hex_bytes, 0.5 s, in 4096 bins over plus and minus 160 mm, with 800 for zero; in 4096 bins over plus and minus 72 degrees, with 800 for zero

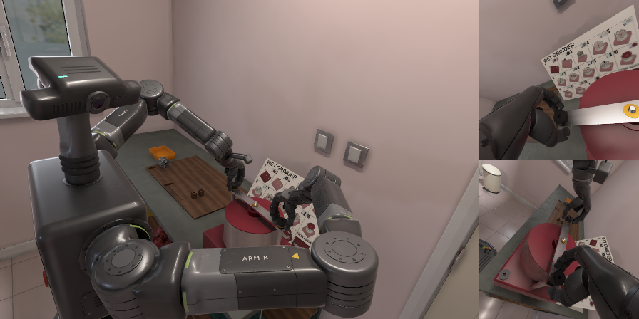R 177 526 679, 0 100 -1, -49 1 87, 38, tips 15 20 124, 24 73 126, 6 73 125, -10 41 63, -21 40 56. L 24 526 880, 0 100 0, -49 0 -87, 39, tips 15 -20 124, 24 -73 126, 6 -73 125, -10 -40 62, -21 -39 57. Base. Camera 812, 4 43 90, 100 -8 0

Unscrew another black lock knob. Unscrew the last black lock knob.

7FC80B7FC7FA803C859A68008008008008008008008008008017FF8117F87FC8247F37FD7F77FA808C8C9A08008008008008008008008008008017F08187F87F7811800800800
